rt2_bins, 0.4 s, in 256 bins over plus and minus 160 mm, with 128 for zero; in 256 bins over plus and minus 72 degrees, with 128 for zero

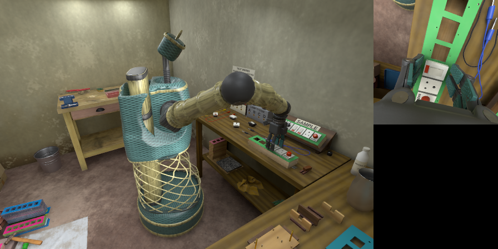R 647 -323 807, 0 0 -100, 91 42 0, 63. Base. Camera 87 -1261 1444, 5 89 -44, 100 -8 -4

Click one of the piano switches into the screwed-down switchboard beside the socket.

0 127 129 140 128 128 128 111 128 128 128
